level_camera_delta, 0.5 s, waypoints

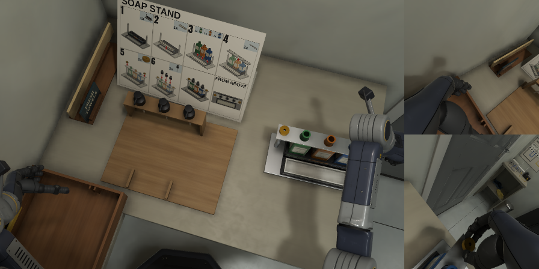R 454 927 300, -1 100 1, 100 1 4, 18, tips 14 31 124, 24 64 125, 6 63 125, -10 42 56, -22 41 51. L -376 875 211, 60 75 30, 75 -39 -53, 96, tips 15 12 123, 21 -106 124, 4 -106 125, -13 -107 122, -28 -104 102. Base. Camera 1072, -1 94 35, 100 1 0

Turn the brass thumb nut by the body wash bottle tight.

R501500501499519499504t500498500i500503500m500503500r500500500l500500500 L500500500 B500500500
